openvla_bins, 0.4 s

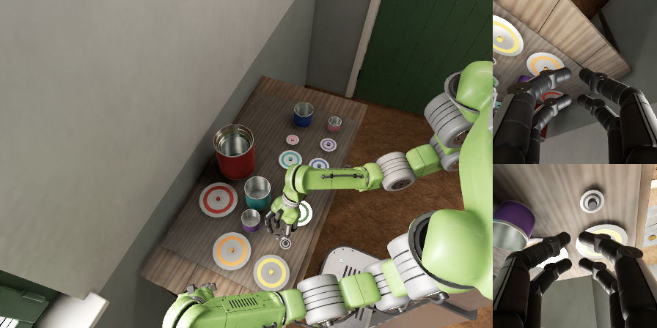R 105 224 1092, -21 73 66, 70 58 -42, 8, tips 18 -12 146, 18 12 147, -18 12 147, -18 -12 146. L -124 358 877, -4 20 98, -96 26 -9, 8, tips 18 12 146, 18 -12 147, -18 -11 146, -18 11 146. Base. Camera 1167, -6 -54 -84

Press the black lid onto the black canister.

142 154 147 130 145 156 17 128 128 128 128 128 128 128 128 128 128 128 128 128 128 128 128 128 128 17 128 128 128 128 128 128 128 128 128 128 128 128 128 128 128
